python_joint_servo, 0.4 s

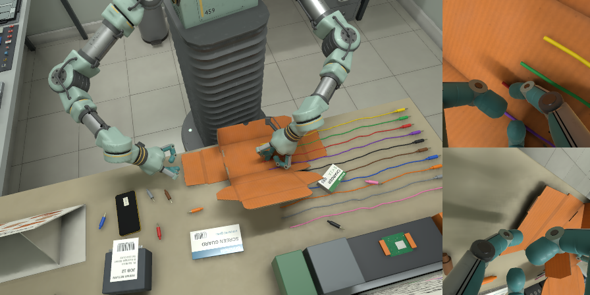R joints 35 65 -49 94 122 -76 -46, 444 -335 38, 10 55 -83, 15 82 56, 10, tips 0 0 147, 17 10 109, -17 9 108. L joints 67 17 -86 71 112 -74 27, 528 -21 15, -9 -44 -89, -76 61 -23, 10, tips 0 -1 145, 17 -9 108, -17 -10 108. Torso joints 399. Base. Camera 926 -297 944, -47 13 -87, 38 92 -7
right.servo_j([0.606, 1.143, -0.853, 1.634, 2.122, -1.318, -0.805])
right.gripper.move(0.010)
right.move_thumb(0.000, 0.000, 0.147)
right.move_index(0.017, 0.010, 0.109)
right.move_middle(-0.017, 0.009, 0.108)
left.servo_j([1.166, 0.292, -1.500, 1.247, 1.947, -1.287, 0.479])
left.gripper.move(0.010)
left.move_thumb(0.000, -0.001, 0.145)
left.move_index(0.017, -0.009, 0.108)
left.move_middle(-0.017, -0.010, 0.108)
torso.move(0.399)
base.move(0.000, 0.000, 0.000)

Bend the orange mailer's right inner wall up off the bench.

right.servo_j([0.622, 1.129, -0.878, 1.636, 2.050, -1.333, -0.756])
right.gripper.move(0.011)
right.move_middle(-0.017, 0.009, 0.109)
left.servo_j([1.146, 0.278, -1.511, 1.219, 1.942, -1.288, 0.467])
left.gripper.move(0.030)
left.move_thumb(0.000, 0.029, 0.156)
left.move_index(0.016, -0.010, 0.108)
